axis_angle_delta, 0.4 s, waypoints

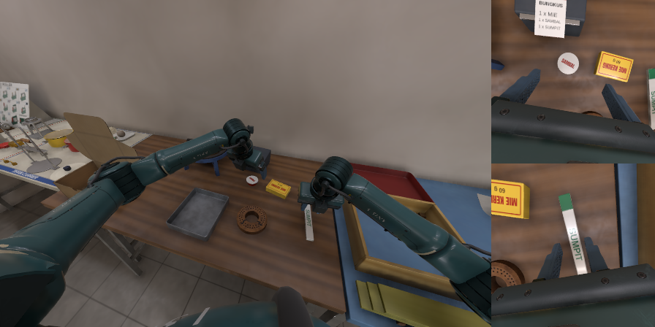R 495 -115 54, 29 -1 -96, -2 -100 0, 38. L 586 106 104, 39 -13 -91, -34 -94 -1, 104. Base. Head 13 37. Camera 114 19 493, 78 18 -60, 22 -98 0

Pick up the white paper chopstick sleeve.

right position: 0.1 -0.2 -3.6; rotation: 0.00 0.03 1.00 0.5
left position: 0.0 0.0 0.0
